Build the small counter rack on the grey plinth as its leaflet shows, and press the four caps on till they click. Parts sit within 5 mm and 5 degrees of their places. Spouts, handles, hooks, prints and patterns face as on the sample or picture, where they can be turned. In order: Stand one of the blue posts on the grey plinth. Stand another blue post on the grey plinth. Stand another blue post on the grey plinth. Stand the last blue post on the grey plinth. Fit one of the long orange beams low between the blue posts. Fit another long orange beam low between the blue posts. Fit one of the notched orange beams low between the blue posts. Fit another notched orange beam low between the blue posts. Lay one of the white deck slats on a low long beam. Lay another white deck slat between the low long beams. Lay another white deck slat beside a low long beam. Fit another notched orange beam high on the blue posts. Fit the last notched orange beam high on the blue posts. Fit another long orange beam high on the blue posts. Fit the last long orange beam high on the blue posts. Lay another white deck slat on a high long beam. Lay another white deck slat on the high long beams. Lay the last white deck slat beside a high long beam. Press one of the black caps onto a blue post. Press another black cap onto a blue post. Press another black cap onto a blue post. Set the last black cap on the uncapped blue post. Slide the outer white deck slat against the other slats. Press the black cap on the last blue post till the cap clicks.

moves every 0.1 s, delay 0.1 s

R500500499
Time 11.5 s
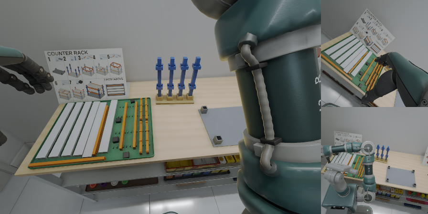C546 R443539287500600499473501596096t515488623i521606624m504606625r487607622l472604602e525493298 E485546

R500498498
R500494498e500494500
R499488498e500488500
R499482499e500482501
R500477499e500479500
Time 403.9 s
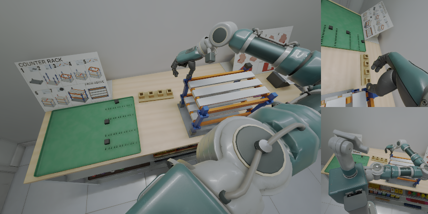C557 R525604359501600499404501528038t515520625i523573625m507573626r490540566l479539559e608552302 E459557

R453527479500489500500
R454528478500491500500
R454528477500493500500
R454528477500494501500
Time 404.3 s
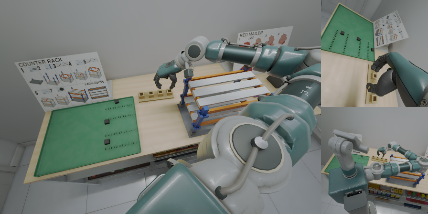C557 R506616351502600499401502515038t515520625i523573625m507573626r490540566l479539559e600551314 E459557

R454528476500494501500
R454528476500493501500
R455528476500493500500
R455528476500493500500e460508532
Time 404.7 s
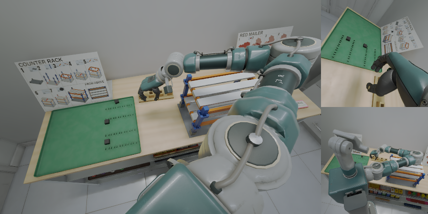C557 R488627342502600498400502505038t515520625i523573625m507573626r490540566l479539559e587554328 E459557

R455527475500494500500e457507530
R455527475501494501500
R456527473500493501500
R457528472500493500500
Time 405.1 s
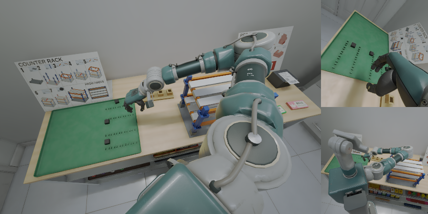C557 R472638333502600499400502498038t515520625i523573625m507573626r490540566l479539559e573556337 E459557

R458527471500494500500
R458527471500494501500
R458527471500493501500
R458527471500493501500e450524503
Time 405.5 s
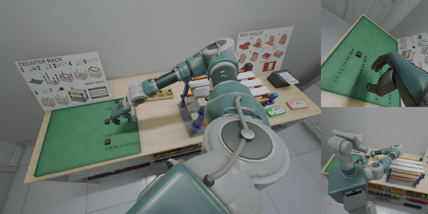C557 R456649322502600498401502488038t515520625i523573625m507573626r490540566l479539559e553565343 E459557

R458527471500494500500e449522500
R459527471501494500500e450522496
R461526473501494500500
R466523476500495501500
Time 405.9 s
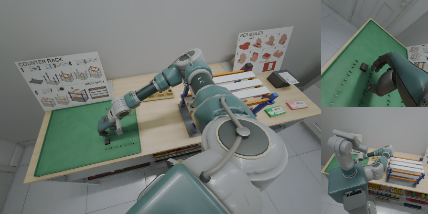C557 R439661311503600499402502479038t515520625i523573625m507573626r490540566l479539559e532574343 E459557

R477518484500497501500
R489513491
R497507497
hold
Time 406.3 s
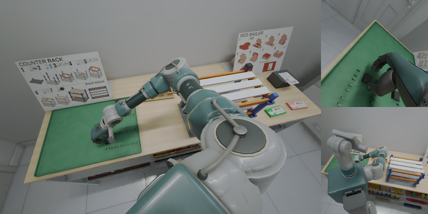C557 R431668306502600499403502475038t515520625i523573625m507573626r490540566l479539559e521581339 E459557

R500500498500499500500
hold
hold
R501505499501500500500
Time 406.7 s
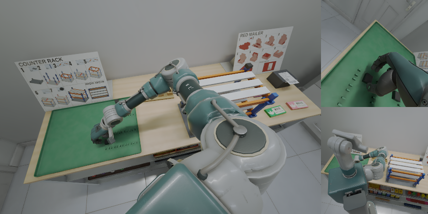C557 R431668306502600499403502474038t515520625i523573625m507573626r490540566l479539559e520581339 E459557

R502510498
R502514498
R500512498
R500508498
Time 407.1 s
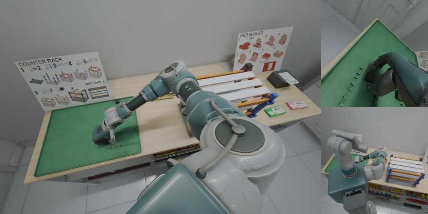C557 R431673306502600499403502474038t515520625i523573625m507573626r490540566l479539559e520584338 E459557

hold
R500500499
Rt500503500i500499501m500497500
Rt500506500i500496501m500495500
Rm500494500
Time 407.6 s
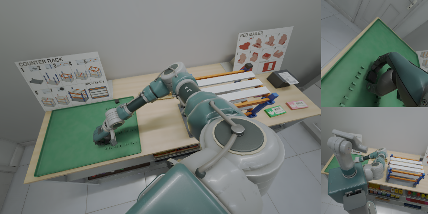C557 R431674306502600499403502474037t515521625i523573625m507572626r490540566l479539559e520585338 E459557

Rt500505500i500493500m500494500
Rt500505500i500493500m500494500
Rt500505500i500493500m500494500
Rt500502499i500498499m500499499
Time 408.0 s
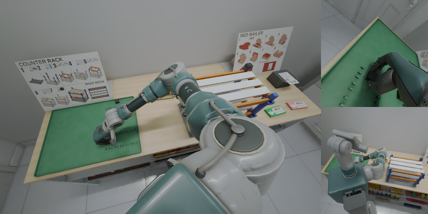C557 R431674306502600500403502474024t515526625i523566626m507565626r490540566l479539559e520585338 E459557

Rt501511497i500495498m499496498r500500499l500500499
Rt502520494i499492497m499492496r500500497l500500497
Rt502524492i498488496m499489495l501500497
Rr500500497
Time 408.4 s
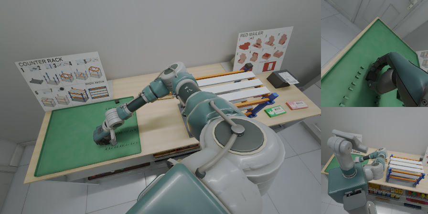C557 R431674306502600500403502474022t515528624i524565626m506564625r490540564l479539558e520585338 E459557

R500497498r500500497l501501498
R500494498i499488496m500489496l500500498
R500487499r500500497l500500498
R500482499l500500498
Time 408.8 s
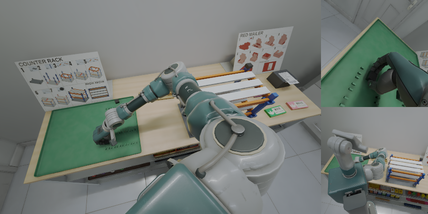C557 R431673305502600500403502474021t515528624i523564625m506564625r491540561l479540555e520584338 E459557

R500477499r500501497l500501498
R500476498e503485506
R500483498e503488505
Rr499501499l500501499e500495502
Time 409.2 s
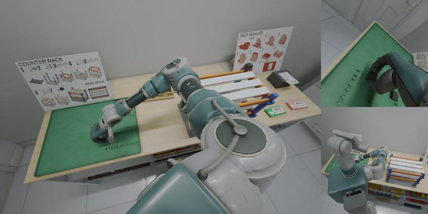C557 R431664306502600500403502474021t515528624i524564625m506564625r491541558l479540553e521580340 E459557

hold
hold
Rr500501499l500501499
hold
R501500498
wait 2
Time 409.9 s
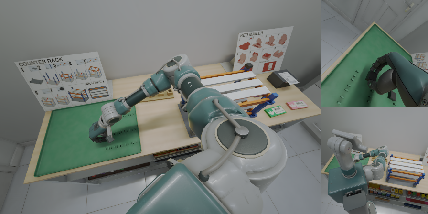C557 R431663306502600500403502474021t515528624i524564625m506564625r490542556l478542551e521579340 E459557

hold
R506497500
R513493503
R525486507
R535481511
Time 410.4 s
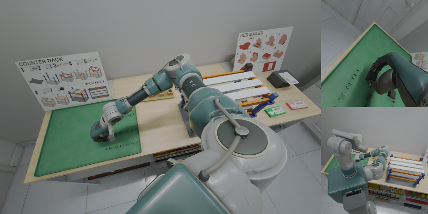C557 R435661307502600500403502474021t515528624i524564625m506564625r490542556l478542551e527576342 E459557

R543476514
R546474515e549471505
R548473516500501500500e551469501
R548473516
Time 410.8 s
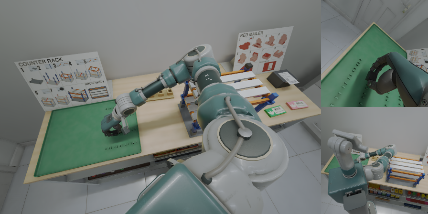C557 R450652312502600500403501474021t515528624i524564625m506564625r490542556l478542551e541569344 E459557

R548474516
R548474516
R548474515
R549473514501500499500
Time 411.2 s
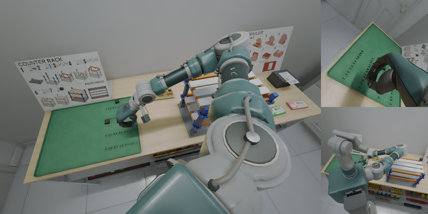C557 R469641319501600499403501475021t515528624i524564625m506564625r490542556l478542551e564558341 E459557

R549473513
R549473511
R550473510
R550473510
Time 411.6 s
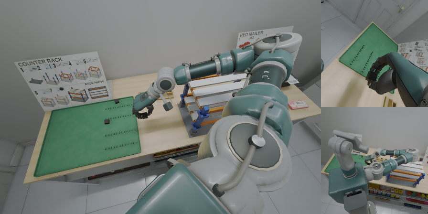C557 R489630325501600500403501475021t515528624i524564625m506564625r490542556l478542551e586553328 E459557

R550472510
R550473510500501499500
R550473510e531503452
R550473510e526507454
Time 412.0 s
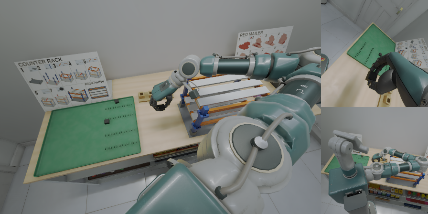C557 R509619329501600499403501475021t515528624i524564625m506564625r490542556l478542551e604552310 E459557

R550473509
R550474508500500499500
R545478507
R541484505
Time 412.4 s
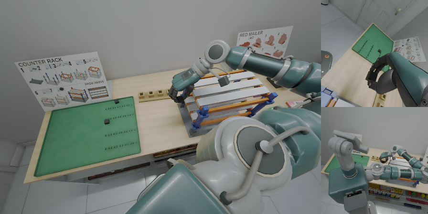C557 R529608333500600499403500476021t515528624i524564625m506564625r490542556l478542551e613555292 E459557

R544490505
R550494505e507504472
R555496505e505505475
R556496504e504505477
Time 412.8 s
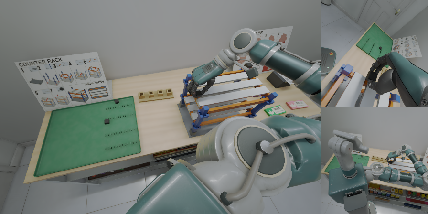C557 R548603336500600499403500476021t515528624i524564625m506564625r490542556l478542551e616556280 E459557

R556497504
R556497504500501499500
R557497504
R557496502t503523492i498488496r500501500
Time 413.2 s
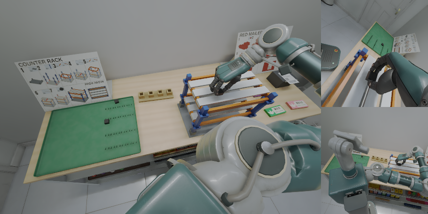C557 R573602338500600499403500476021t515528624i524564625m506564625r490542556l478542551e618557270 E459557

R557497500
R556497499
R556497499e500492502
R556497499e500484507
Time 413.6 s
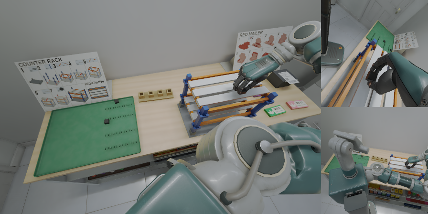C557 R597600338499600499403499477021t516528624i523564625m506564625r490543556l478542551e618555268 E459557

R556498499
R555498499
R548499499
R540501499500500498500e496475521
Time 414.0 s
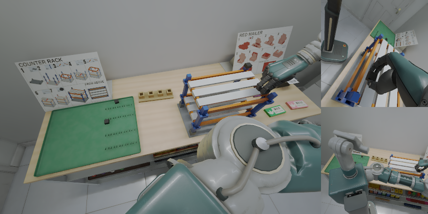C557 R620600338499600499403499477021t516528624i523564625m506564625r490543556l478542551e617551273 E459557

R525505500
R512508500
R501507501
hold
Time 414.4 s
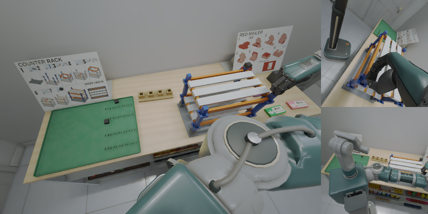C557 R630601337500600500403500477021t516528624i523564625m506564625r490543556l478542551e617545276 E459557

R498500500
hold
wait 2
R497499500
R496499501
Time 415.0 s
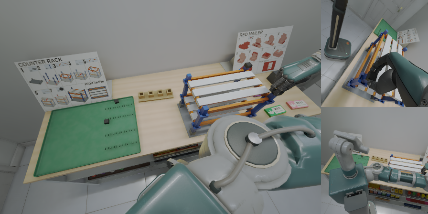C557 R630602338501600500403501477021t516528624i523564625m506564625r490543556l478542551e617546276 E459557

hold
hold
hold
R498500499500498501500
R498501499499497502500
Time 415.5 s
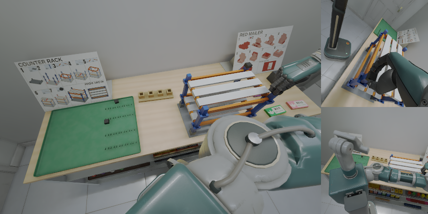C557 R630602338501600500403501477021t516528624i523564625m506564625r490543556l478542551e617545276 E459557

R498503500
R498505500
R497505500
R497504499
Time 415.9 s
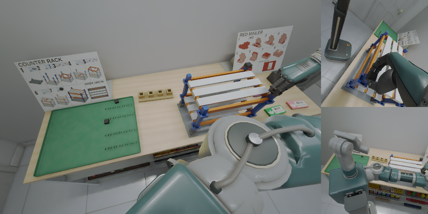C557 R630603338499600499403498474021t516528624i523564625m506564625r490543556l478542551e616546278 E459557

R498504499
R498504500
hold
hold
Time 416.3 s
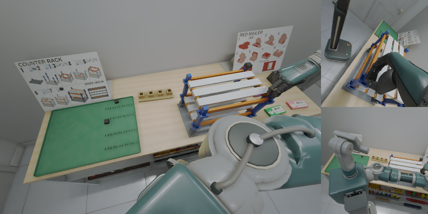C557 R629605338499600499403498474021t516528624i523564625m506564625r490543556l478542551e616547278 E459557

hold
R498504500t503532487i498482494m499484493
R498508500t504537484i497480493m499482492
R498511500t504537483i497480492m499482491
